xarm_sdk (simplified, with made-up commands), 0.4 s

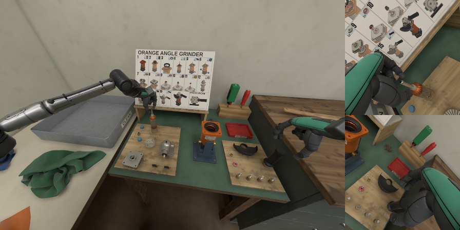R 378 -365 204, -1 0 -100, 100 4 -1, 60, tips 15 9 125, 24 84 125, 6 84 126, -10 40 66, -22 39 59. L 624 106 165, 5 -3 -100, -88 47 -6, 14, tips 15 -26 125, 15 -67 125, 6 -44 74, -10 -40 66, -22 -39 60. Base. Head 0 31. Camera 154 0 516, 77 0 -64, 0 -100 0
right.set_servo_cartesian([377.6, -365.1, 204.3, -179.7, 0.0, 92.2])
right.set_gripper_position(530)
right.move_thumb(14.9, 9.1, 124.5)
right.move_index(23.7, 83.9, 125.3)
right.move_middle(6.1, 83.9, 125.7)
right.move_ring(-9.8, 40.4, 66.1)
right.move_little(-21.7, 39.3, 59.4)
left.set_servo_cartesian([624.1, 106.2, 165.0, -176.8, 0.0, -117.8])
left.set_gripper_position(126)
left.move_thumb(14.6, -26.2, 124.7)
left.move_index(15.1, -67.2, 125.2)
left.move_middle(6.3, -43.7, 74.5)
left.move_ring(-10.1, -40.0, 66.1)
left.move_little(-21.6, -38.9, 59.7)
base.move(0.0, 0.0, 0.0)
head.move(0.0, 31.4)

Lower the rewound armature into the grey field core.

right.set_servo_cartesian([377.5, -365.3, 204.3, -179.7, 0.0, 92.2])
right.set_gripper_position(534)
right.move_thumb(15.0, 8.8, 124.5)
right.move_index(23.7, 83.8, 125.3)
right.move_middle(6.2, 84.0, 125.7)
right.move_ring(-9.8, 40.3, 65.4)
right.move_little(-21.5, 39.3, 59.5)
left.set_servo_cartesian([624.4, 105.6, 132.0, -176.8, 0.1, -117.7])
left.move_thumb(14.4, -26.3, 124.5)
left.move_index(14.5, -67.4, 125.4)
left.move_middle(6.3, -43.7, 74.8)
left.move_ring(-10.5, -40.1, 65.7)
left.move_little(-21.2, -38.9, 60.3)
base.move(0.0, 0.2, 0.0)
